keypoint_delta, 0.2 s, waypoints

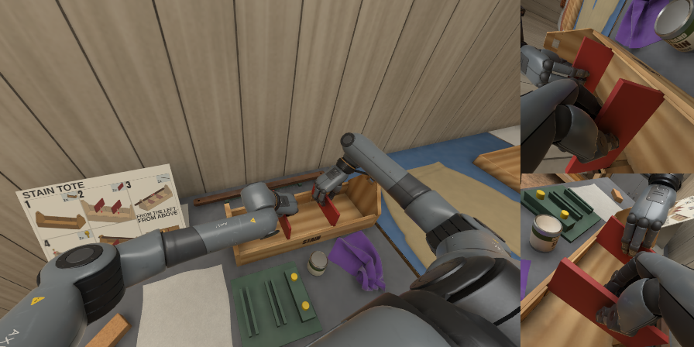R 235 605 482, 2 100 -2, -94 1 -34, 2, tips 16 37 123, 24 56 124, 6 55 123, -14 43 56. L 72 608 431, -13 91 39, -97 -3 -24, 2, tips 17 -37 123, 24 -56 124, 6 -55 125, -14 -42 57. Base. Head -25 44. Camera 721, 0 69 72, 100 0 0

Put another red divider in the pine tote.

R495513500503500499511501502t505534484i498482492m500480488r500500501 L504513502498500499489501497t506465482i498520490m500517490r500501500 B500500500
